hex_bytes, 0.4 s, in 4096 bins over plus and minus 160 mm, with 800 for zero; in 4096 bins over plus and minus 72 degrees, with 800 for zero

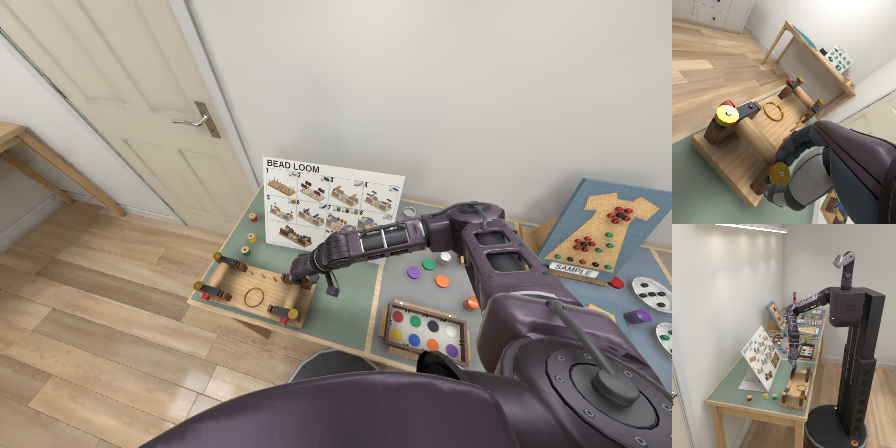R -87 611 232, 1 100 0, -99 1 13, 30, tips 12 18 104, 20 60 105, 4 61 105, -8 34 51, -18 33 45. Base. Head -8 55. Camera 698, 0 82 57, 100 0 0

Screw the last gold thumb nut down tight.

7DD7F68048097F34C1A0980080080080080080080D7F87FD8017FA8207FD7FF81E800800800800800
